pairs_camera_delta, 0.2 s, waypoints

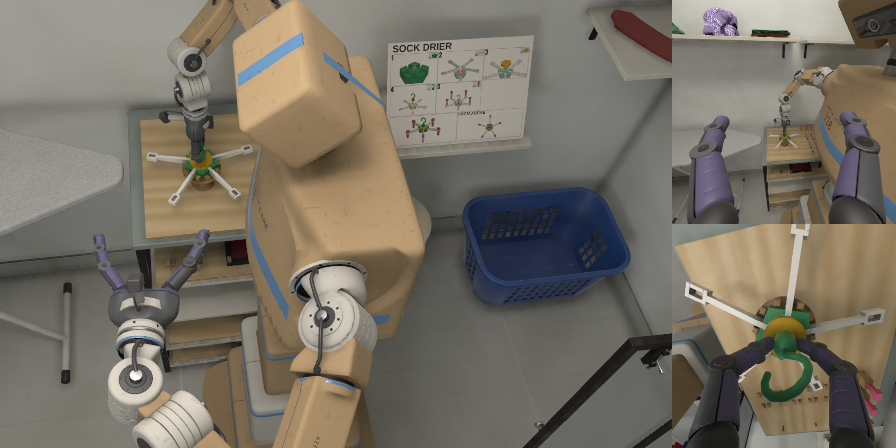R -345 -180 1834, -9 57 82, 4 -82 57, 22, tips 0 -18 146, 0 21 146. L -267 24 1047, -7 -78 62, 100 -4 7, 126, tips 0 75 146, 0 -74 147. Base. Camera 1567, 9 -57 -82

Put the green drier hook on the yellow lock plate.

R: position x=+0 y=+1 z=+2 rotation rx=-0.1 ry=+0.2 rz=-0.1 grip=-16 thumb thumb_x=+0 thumb_y=+10 thumb_z=-3 index index_x=+0 index_y=-14 index_z=-5 | L: position x=+0 y=+1 z=-1 rotation rx=+0.0 ry=+0.0 rz=+0.0 | base forward=+0 left=+0 turn_left=+0.0
